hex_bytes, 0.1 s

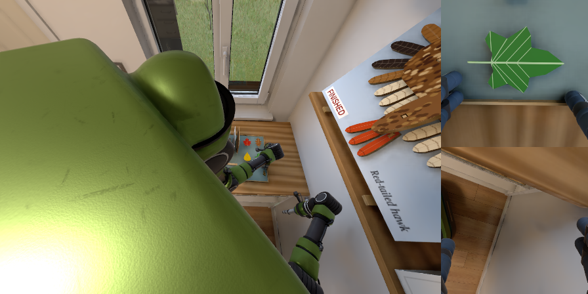R 432 892 140, 17 96 23, 89 -25 38, 126, tips 0 -75 146, 12 74 147, -12 74 147. L 302 911 452, -1 100 0, 14 0 99, 111, tips 0 65 145, 12 -63 147, -12 -63 146. Base. Head 64 59. Camera 1734, 0 86 51, 100 0 0

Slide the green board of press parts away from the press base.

80080080080080080000080080080080080080080080080076D7D780080080080024B800800800800800800800800800800800800800800
